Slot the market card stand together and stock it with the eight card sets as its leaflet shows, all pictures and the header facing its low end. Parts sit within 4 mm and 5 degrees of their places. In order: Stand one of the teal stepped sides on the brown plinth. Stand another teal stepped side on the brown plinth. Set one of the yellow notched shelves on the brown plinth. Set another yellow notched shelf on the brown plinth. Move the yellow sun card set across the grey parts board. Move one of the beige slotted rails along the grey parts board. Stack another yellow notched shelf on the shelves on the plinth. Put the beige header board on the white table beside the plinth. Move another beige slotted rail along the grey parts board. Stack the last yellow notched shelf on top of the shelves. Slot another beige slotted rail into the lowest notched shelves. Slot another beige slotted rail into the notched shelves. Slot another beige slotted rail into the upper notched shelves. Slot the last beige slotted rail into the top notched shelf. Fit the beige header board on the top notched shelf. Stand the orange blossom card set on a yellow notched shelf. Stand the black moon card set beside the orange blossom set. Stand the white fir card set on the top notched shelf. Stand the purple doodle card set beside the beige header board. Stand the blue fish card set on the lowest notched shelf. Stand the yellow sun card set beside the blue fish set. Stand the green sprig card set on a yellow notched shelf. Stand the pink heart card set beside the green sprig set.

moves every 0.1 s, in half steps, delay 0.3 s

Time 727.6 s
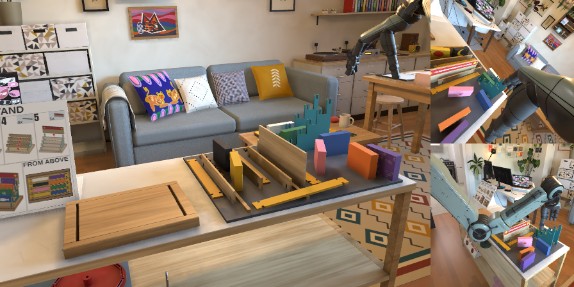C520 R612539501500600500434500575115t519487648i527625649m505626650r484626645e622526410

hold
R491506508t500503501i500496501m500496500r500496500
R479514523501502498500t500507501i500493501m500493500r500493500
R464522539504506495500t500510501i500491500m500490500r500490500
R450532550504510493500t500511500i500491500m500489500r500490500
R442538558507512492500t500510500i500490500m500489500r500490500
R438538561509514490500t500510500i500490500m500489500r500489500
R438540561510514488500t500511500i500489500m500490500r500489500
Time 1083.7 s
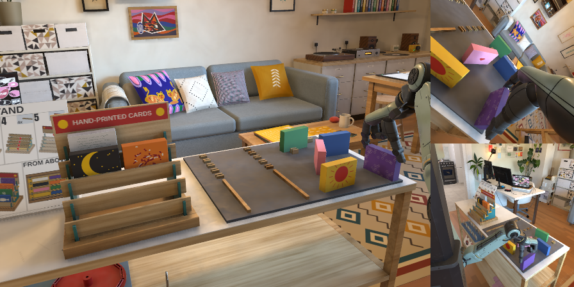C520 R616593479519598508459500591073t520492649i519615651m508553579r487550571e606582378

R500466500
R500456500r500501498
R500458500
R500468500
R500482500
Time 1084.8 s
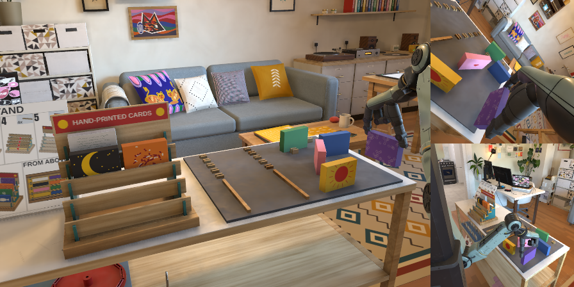C520 R616581479519598509460500591073t520492649i519615651m508554576r486551567e608580385

R426448483510486503500
R414450479514482502500
R409456478516480503500
R407460477515476504500
R405464477515474506500
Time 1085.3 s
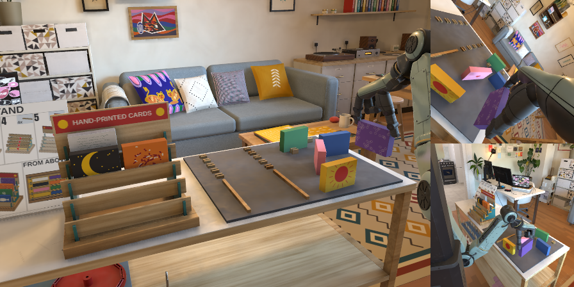C520 R603569476517597517451494587073t520492649i519615651m508554576r486551567e604580387

R404466478513474506500
R404466478513474506500
R404466478511472505500
R404466478509470505500
R406466481509470505500
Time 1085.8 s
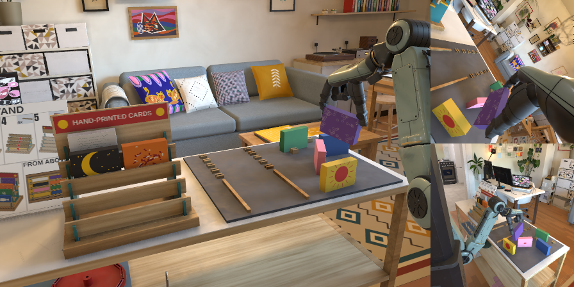C520 R576559471509594534433481571073t520492649i519615651m508554576r486551567e599581385

R404466480507470504500
R404466480508468502500
R404466480506468502500
R404466480506470502500t499527503
R404466480506470500500
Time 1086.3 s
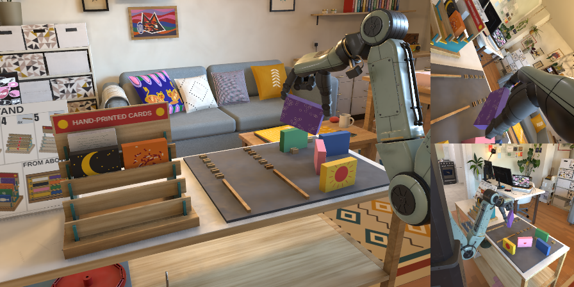C520 R549549465496591542416474548073t520492649i519615651m508554576r486551567e591578391

R404466480504468499500
R404466480504470499500
R403464482505470497500
R403464482503470497500
R404464480503472497500
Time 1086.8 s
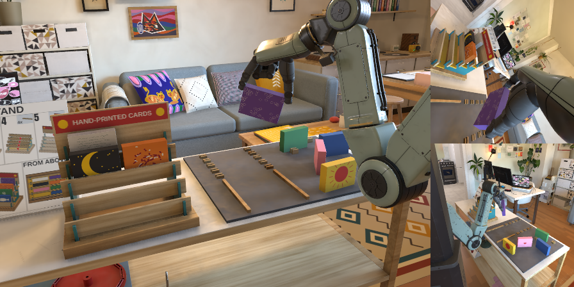C520 R521540459484588544406473521072t519493649i519615651m508554576r486551567e577572400

R404466480504474495500
R401466482504474493500
R401464482502476492500
R401464482500478492500
R401466482500478492500
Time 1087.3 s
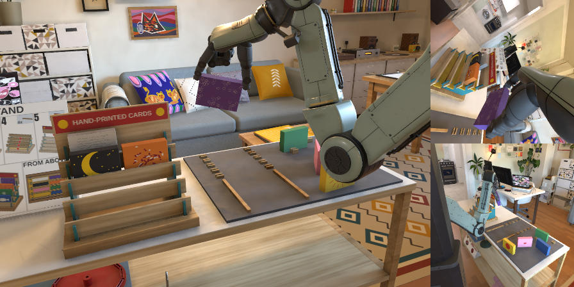C520 R494530454478588542402479494072t519493649i519615651m508554576r486551567e558560408

R399470481501478490500
R399474481500480487500
R397484483496484486500
R403502484496486486500
R434542489496490486500
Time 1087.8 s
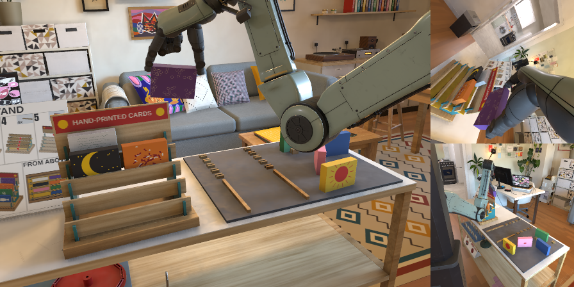C520 R466522448479590538404489473072t519493649i519615651m508554576r486551567e538543411

R470578495495494490500
R494588500
R501582502500500500500
R503568503
R502556501
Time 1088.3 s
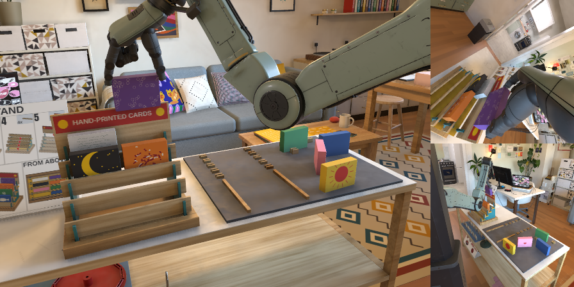C520 R449532445488594532407500464072t519493649i519615651m508554576r486551567e532540407

R500546500
R500538500
R502520501
hold
hold
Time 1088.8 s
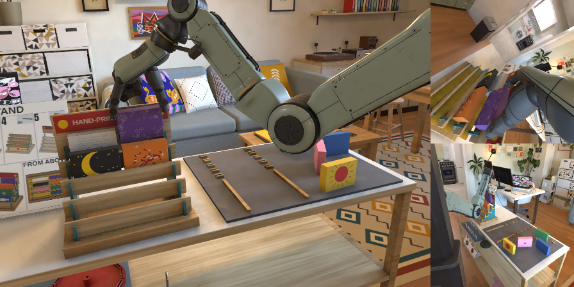C520 R449549445488594532407500464072t519493649i519615651m508554576r486551567e537548403

hold
R502504494507498504500
R503512488516498511500t501527503i502473502
R504518485518498509500
R504516485515500506500
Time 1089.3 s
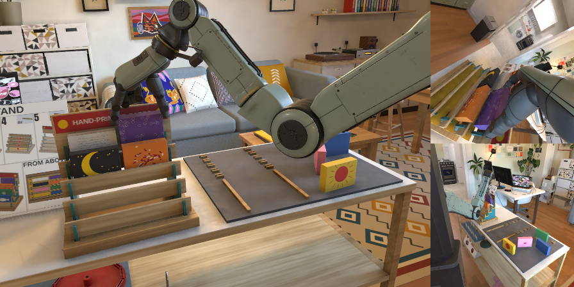C520 R449551445486593534407500464072t519493649i519615651m508554576r486551567e539550402

R502514492
R501514502500500500500
R498514506494500498500
R498512506492500498500
R498508506493500496500
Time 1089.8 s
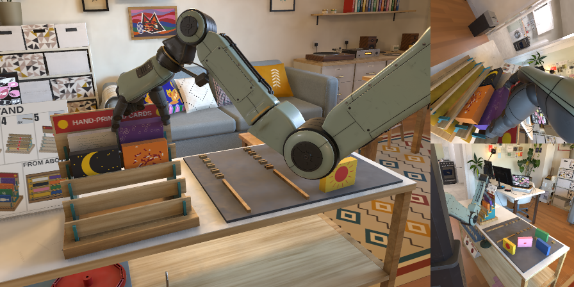C520 R450556443481589542407498463072t519493649i520615651m508554576r486551567e543557397

R499506504493500496500
R499504504494500498500
R499502502
hold
Rt502526504i500473502
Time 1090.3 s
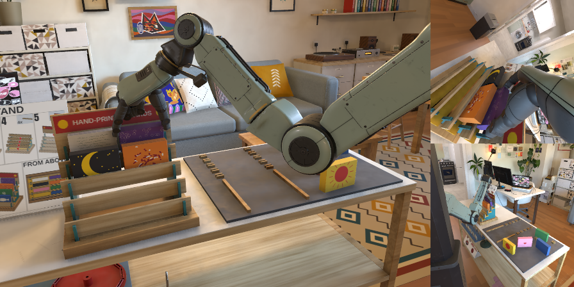C520 R449559444484592536407498464072t519493649i520615651m508554576r486551567e542555399

hold
hold
R500502500
Rt501514503i501487502
Rt499500500i501500500
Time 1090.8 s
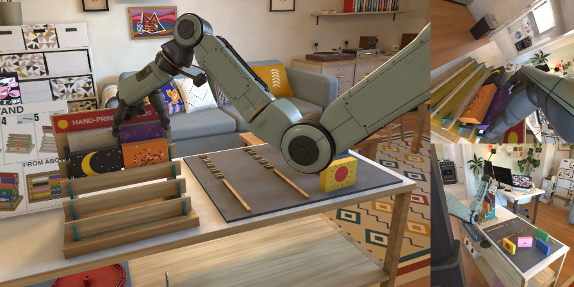C520 R449558444484592536407498464073t520492649i519615651m508554576r486551567e542555399

Rt500499500i500501500
hold
Rt501500500i499500500
hold
Rt500498500i500502500
Rt501498500
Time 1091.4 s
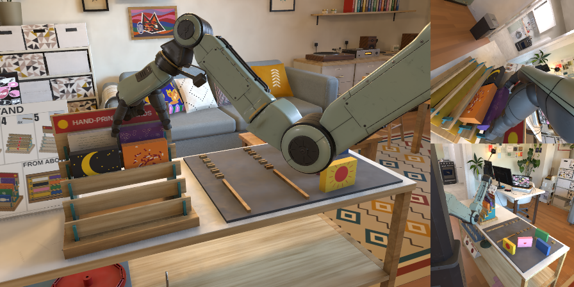C520 R449559444484592536407498464077t519489648i519618650m508554576r486551567e542555399

Ri501502500
hold
R501496498
R502480494
R502462492
R503456490t499500500
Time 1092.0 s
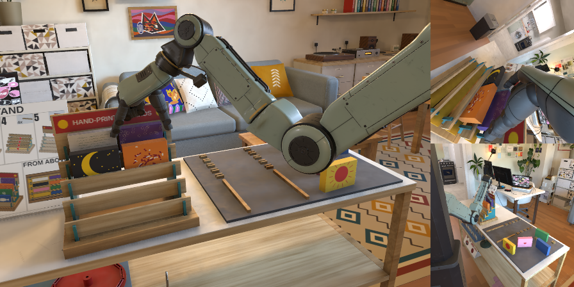C520 R449559444484592536407498464080t520488648i520620650m508554576r486551567e542555399

R503460490i500503499m500499504r500498504
R502476494i500504499m500500507r500497507
Ri499504499m500500507r500498509
Ri499504499m500500507r500499507
Ri500502499m500499506r500500505
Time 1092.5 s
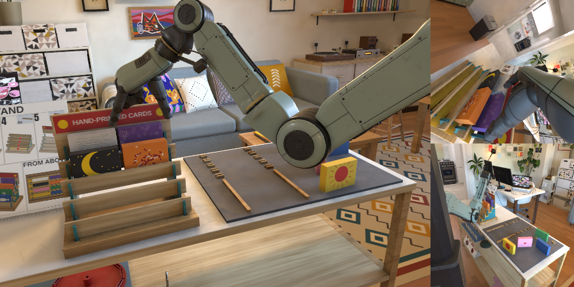C520 R450549442484592537407498464080t519487648i520620650m508553578r487550569e539552400

R502494501498502499500m500499505r500500503
R508474502498506501500r500500502
R516456509496514505500t500499500
R541452522493522508500
R567458536491530510500
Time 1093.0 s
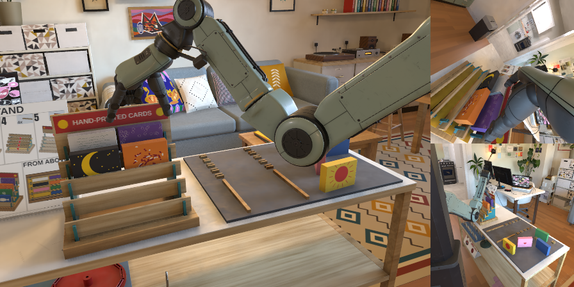C520 R450548442484592536406498465082t519488648i520625648m508552589r487549579e539551401

R584476547488538511500
R589494551488542511500
R590510549488544511500
R589518547486548511500
R585520545486550511500
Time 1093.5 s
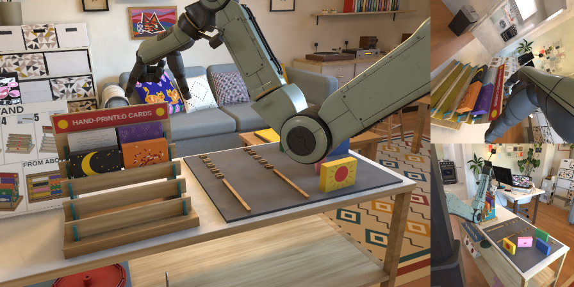C520 R464538449485593533401488488083t519487647i520625648m508552589r487548579e544553405

R583522545488550511500
R579524544488550511500
R575522543489550509500
R574522540488552507500
R572522540488552507500
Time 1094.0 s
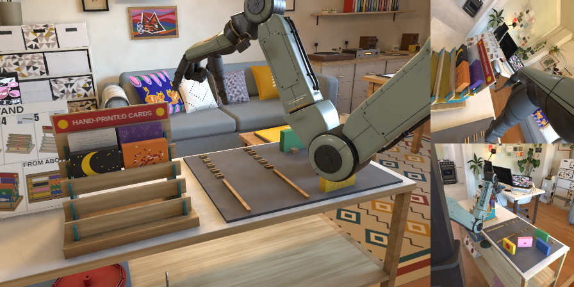C520 R490543463487595527411477539083t519487647i520625648m508552589r487548579e562565403

R572522540490552507500
R570520539490552507500
R570522539490552507500
R570520539490552505500
R570520539491552504500
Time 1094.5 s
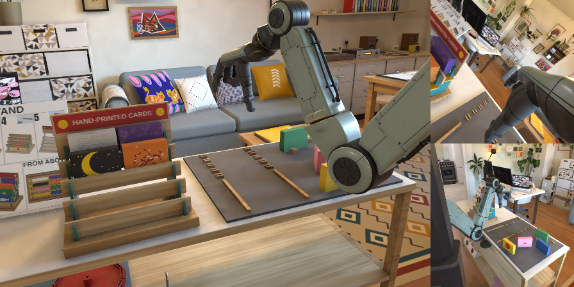C520 R511548475490597521443477579083t519487647i520625648m508552589r487548579e569569401

R570520539491552504500
R570522539491552504500
R570522539493552504500
R572522540493554504500
R572520540493554502500
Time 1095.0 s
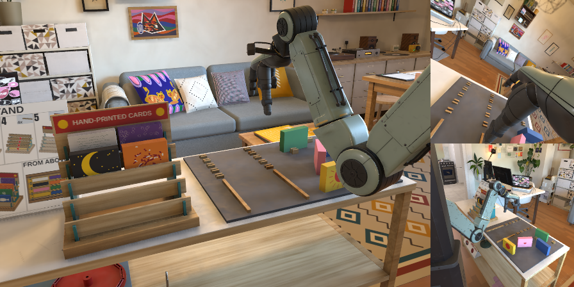C520 R530554485492599515490484598083t519487647i520625648m508552589r487548579e572569403

R574520540493552502500
R576522541497552503500
R579524542499554504500
R581524542499554504500
R583524545499552502500
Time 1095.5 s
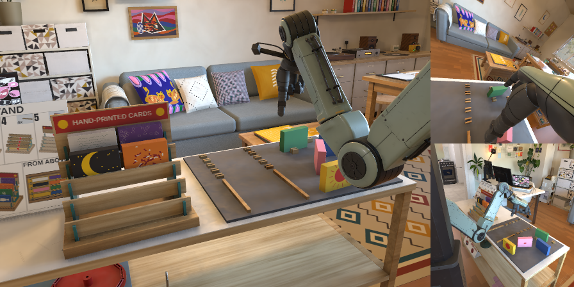C520 R549559495494599512535491593083t519487647i520625648m508552589r487548579e574568407

R585528545499550502500
R587530546499548502500
R587534546496546501500
R581538544494542500500
R574542540492536498500
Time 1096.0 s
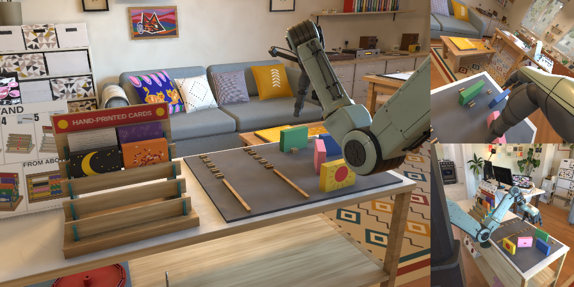C520 R574567509496599513579495561083t519487647i520625648m508552589r487548579e580564416

R556544531488528497500
R535542523486518498500
R519540514490510499500
R507534504494504498500
R502518501496502499500
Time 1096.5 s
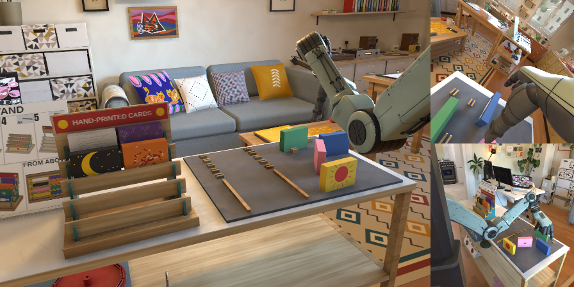C520 R593578519500600505595499531083t519487647i520625648m508552589r487548579e585556427

hold
hold
hold
hold
hold
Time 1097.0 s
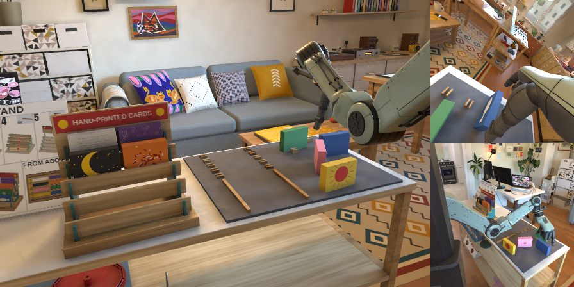C520 R595584520500600500596500528083t519487647i520625648m508552589r487548579e585555428

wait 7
R501504498
R501522496
R501538496
R501538498
R501530498
R500516500
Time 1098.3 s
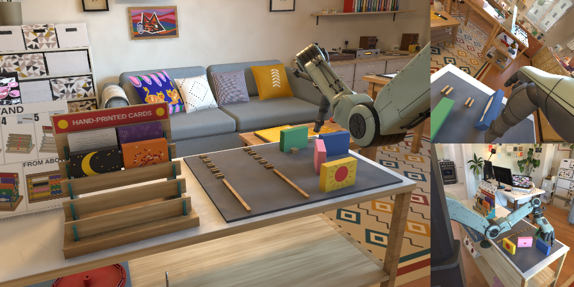C520 R595588519500600500596500528083t519487647i520625648m508552589r487548579e585556427

R500504500
hold
Rt500504501i499492502
Rt500507502i499489502
Rt500506501i500490501
Rt500501500i500499500
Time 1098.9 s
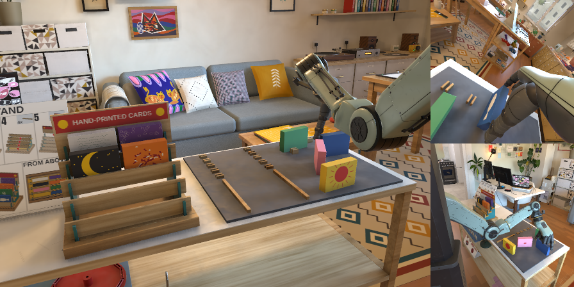C520 R595593519500600500596500528082t519487647i520625648m508552589r487548579e586557426

Rt501510502i501491502m500500499r500500499
Rt501521504i501480503m500500496r500500496
Rt501528505i502470503
Rm500500496r500500496
Rt499527504i501471502m500500496r500500497
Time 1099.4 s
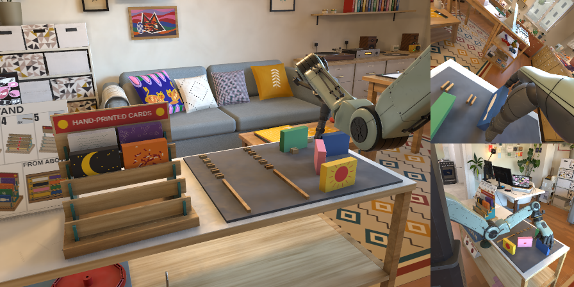C520 R595593519500600500596500528074t519491648i519617650m508552589r487548579e586557426

Rm500500496r500500497
Rm500500496r500501497
hold
R500490500m500500496r500501497
R500480500
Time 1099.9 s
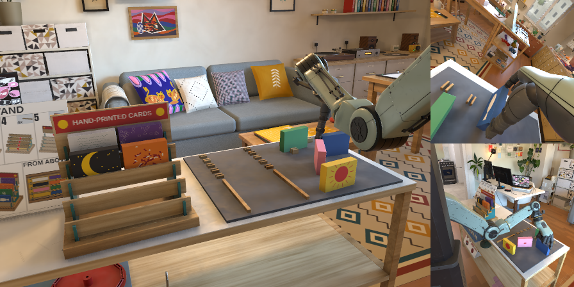C520 R595592519500600500596500528072t519493649i519615650m508552582r487549573e586557426

R500466500m500501497r500501497
R501456498
R501458498
R500468500m500501499r500501499
R499480502
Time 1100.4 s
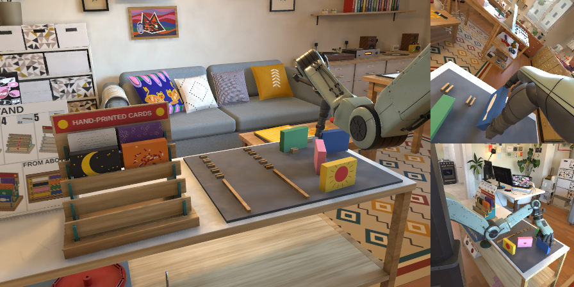C520 R595587520500600500596500528072t519493649i519615650m508553577r487550569e585556427

hold
hold
R501500498
R499496498502500501500
R495478494510494501500
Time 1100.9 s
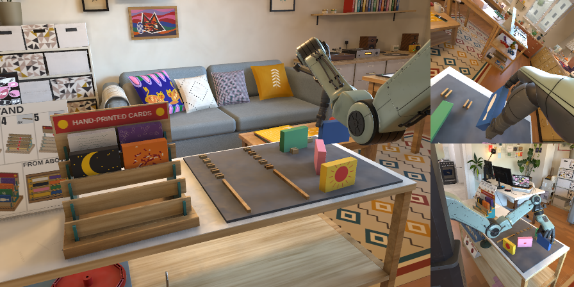C520 R595581520500600500596500528073t519493649i519615650m508554576r486551567e585554429

R489456488519486499500
R470436473521478500500
R452430459517470499500
R435440450511464497500
R424454445509460496500
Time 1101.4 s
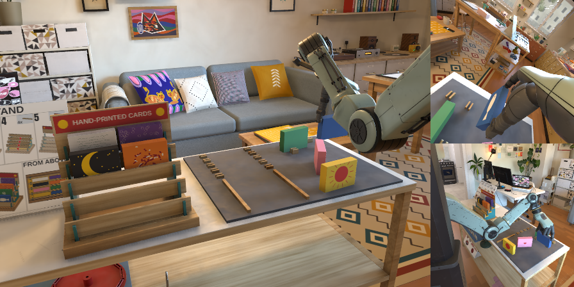C520 R592572517499599512593496537073t519493649i519615650m508554576r486551567e584560423

R419464443506456495500
R417470441502452494500
R415476440501448496500
R415482440499448496500
R417484442500446494500
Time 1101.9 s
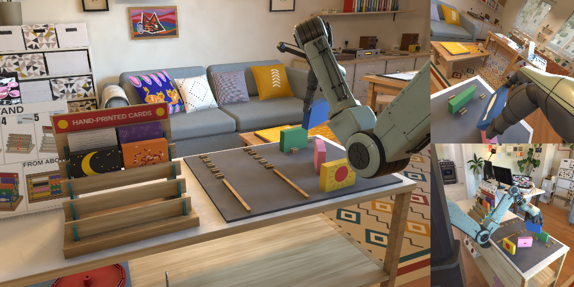C520 R571559502497598519570488570073t519493649i519615650m508554576r486551567e579567410

R419484443500446494500
R422486444500446494500
R424486447502446494500
R424486447503444497500
R426486447503444497500
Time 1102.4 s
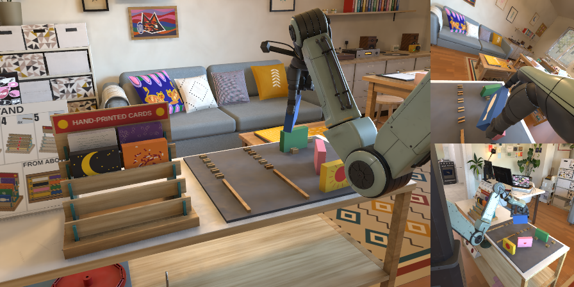C520 R549555486494598518526484595073t519493649i519615650m508554576r486551567e576572401

R427486450503446497500
R425486449503446497500
R425486449504444495500
R426486447504444495500
R428486448503446497500
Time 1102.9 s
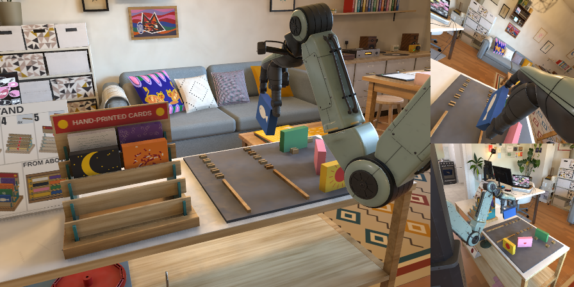C520 R530551472490598518479480596073t519493649i519615650m508554576r486551567e574573396

R425486449505446497500
R423486449505446497500
R424486447504444495500
R422484446504444495500
R420484446503446497500
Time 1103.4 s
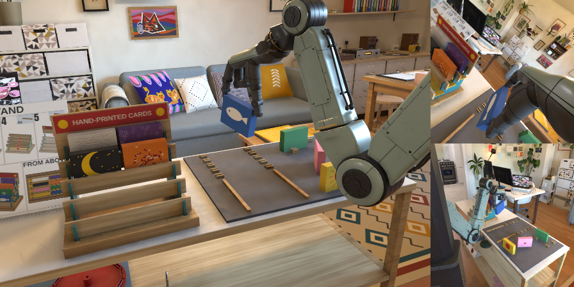C520 R507547456486598517430478568073t519493649i519615650m508554576r486551567e569571396

R417486442504446495500
R415486442504446495500
R413492439502448494500
R412500439498450491500
R411514441497452489500
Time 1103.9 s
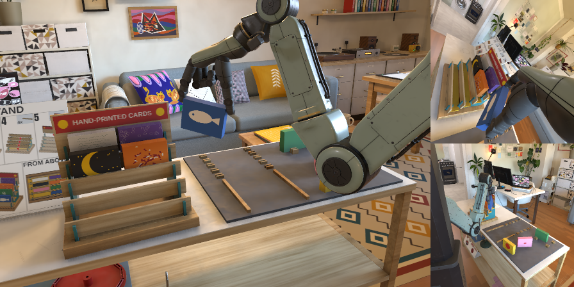C520 R487543442485598515406481527073t519493649i519615650m508554576r486551567e560566399

R416532444495454488500
R428556454494460486500
R444574465494464486500
R467580478493472488500
R484576489495480490500
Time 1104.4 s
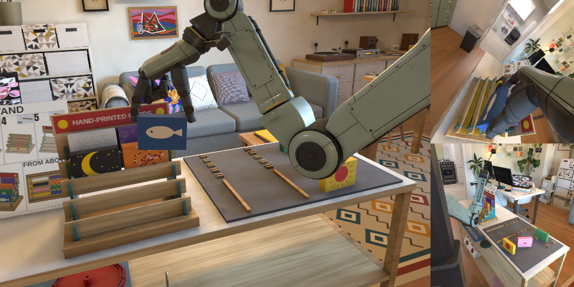C520 R463550425492599507402494479073t519493649i519615650m508554576r486551567e544557399

R494566498497490495500
R500556500
R502548501
R500538500
R500520500
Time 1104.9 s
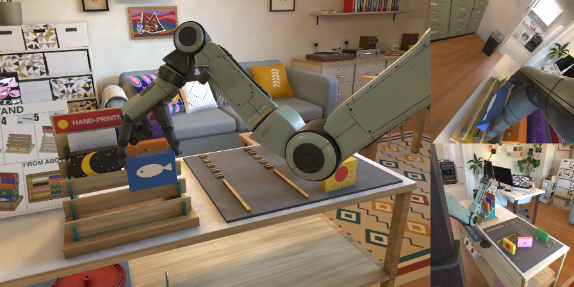C520 R458570421500600503407500463073t519493649i519615650m508554576r486551567e545559396

hold
hold
R499506504
R498512506499498502500
R499518504
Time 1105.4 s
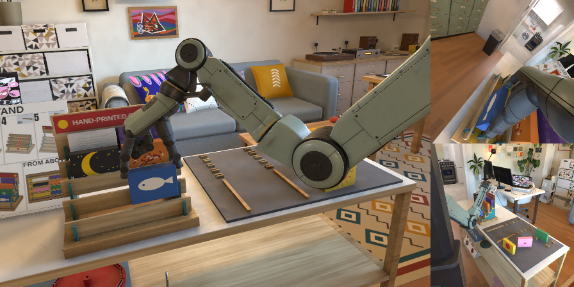C520 R458575421499600503407500464073t519493649i519615650m508554576r486551567e547561395

R499522502
R500522500
R500520500
R500514500
R500508500
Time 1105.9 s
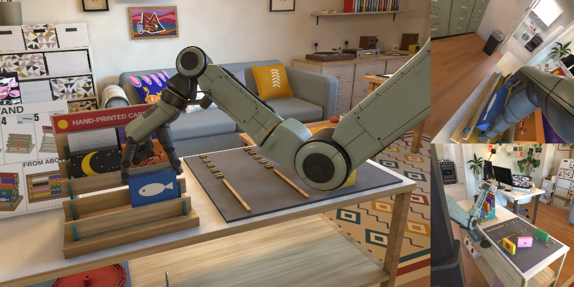C520 R458580422498600502407499463073t519493649i519615650m508554576r486551567e548562394

hold
hold
Rt500513503i501485502
R500502500t501500500i500499500
Rt500499500i500501500
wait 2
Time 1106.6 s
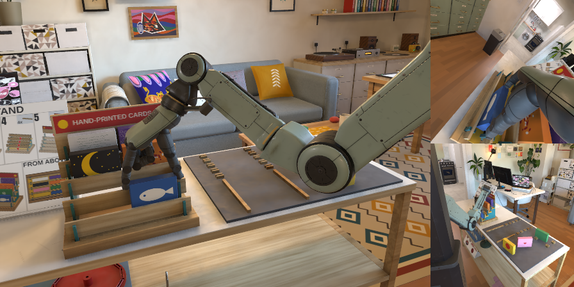C520 R458582422498600502407499463075t519491649i519616650m508554576r486551567e549562394

Rt501500500i500500501
Rt500499500i500503500
hold
hold
hold
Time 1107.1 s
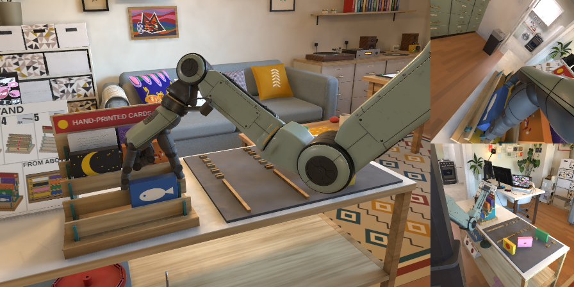C520 R458582422498600502407499463078t519490648i519620650m508554576r486551567e549562394

R500482500
R500462500
R500452500i500503499m500499502r500499502
R501456498t500499500i500505499m500499507r500498506
R500476500t500498499i500505498r500499506
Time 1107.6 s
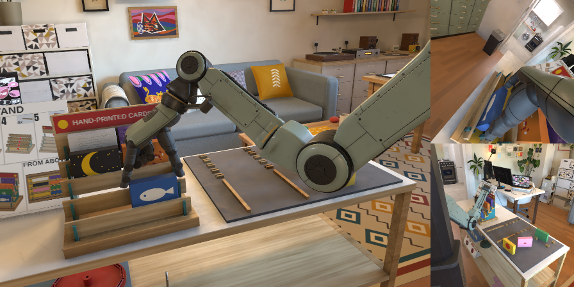C520 R458579422498600502407499463078t519489648i519619650m508554576r486551567e548561395

R500492500i501504499m500500507r500499507
Rt501499500m500500507r500499506
Rm500499506r500499505
hold
R504500501500502500500t500503501i500499501m500500502r500500502
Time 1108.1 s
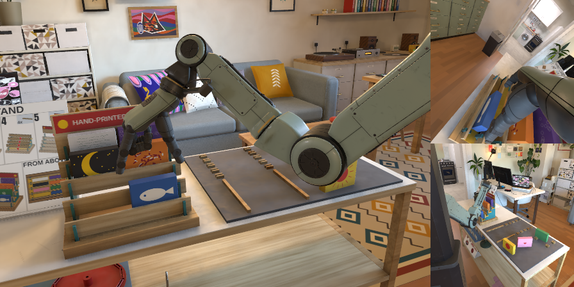C520 R458573422498600502407499463082t519487647i520625648m508553585r487549576e546559396

R521500506500506500500t500506501i500495501
R546500515500510500500t500510501i500493501
R571500523500516500500t500511500i500491501
R588500528500522500500t499510500i499490501
R597502530498528499500t499510500i499490500
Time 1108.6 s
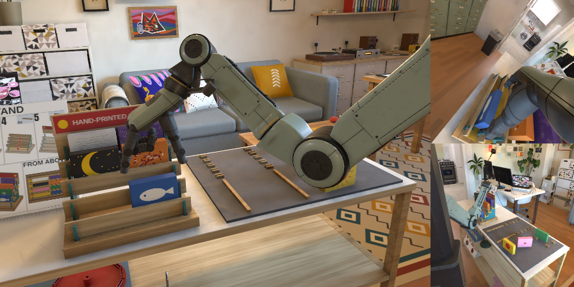C520 R463573424498600503406499467073t520494649i520620650m508553590r487549580e550562396

R599502531498532499500t500510500i500490500
R599500531499534498500t500511500i500490500
R599500531499536498500t500511500i500490500
R599502531498540499500t500510500i500489500
R599502531500542500500t500509500i500489500
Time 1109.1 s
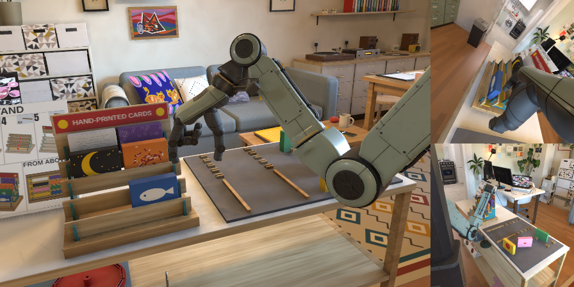C520 R489572432498600502400498494048t519510649i520603650m508553590r487549580e567572393

R599502531500542500500t500509500i500489500
R602502530500542500500t500508500i500495500
R601500531500542500500t500503500i500495500
R599500531501544498500t500503500
R599502531501544498500t501502499i501494499m500500499r500500499
